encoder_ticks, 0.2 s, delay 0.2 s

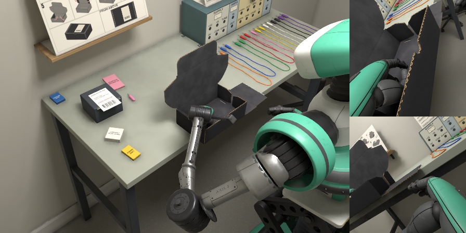R joints -43 7 15 116 138 -48 -54, 301 -192 812, 43 90 -11, 88 -39 29, 96, tips 15 -13 123, 21 106 124, 4 107 125, -13 107 121, -28 105 102. L joints 42 50 -47 122 57 -60 1, 444 73 853, 6 -6 -100, -58 81 -9, 0, tips 33 -78 95, 29 -113 120, 5 -40 64, -10 -38 59, -22 -37 55. Torso joints 229. Base. Camera -211 848 1862, 53 -50 -68, -69 -73 0
1564,2128,2219,3363,3613,1501,1434,96,15,-13,123,21,106,124,4,107,125,-13,107,121,-28,105,102,2521,2618,1510,3438,2699,1368,2062,0,33,-78,95,29,-113,120,5,-40,64,-10,-38,59,-22,-37,55,229,0,0,2048

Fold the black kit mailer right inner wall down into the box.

1662,2199,2193,3332,3595,1573,1504,96,15,-13,123,21,106,124,4,106,125,-13,107,122,-28,105,102,2528,2607,1494,3424,2692,1342,2059,0,33,-78,95,29,-93,126,5,-40,65,-10,-37,59,-22,-37,55,230,0,0,2048
